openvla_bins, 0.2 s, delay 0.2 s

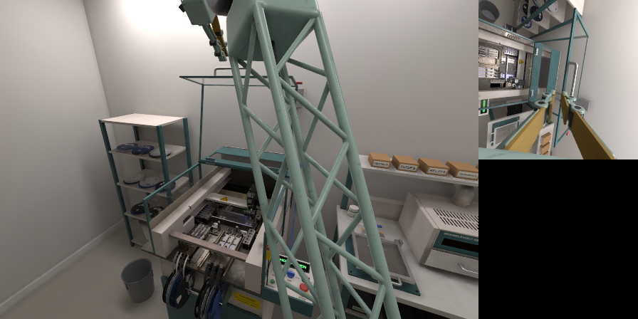R -69 -443 859, 26 41 87, 26 -90 34, 17. Base. Head -35 22. Camera 905, 0 -93 -38

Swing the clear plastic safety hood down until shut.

141 124 154 128 128 128 52 128 128 128 128 128
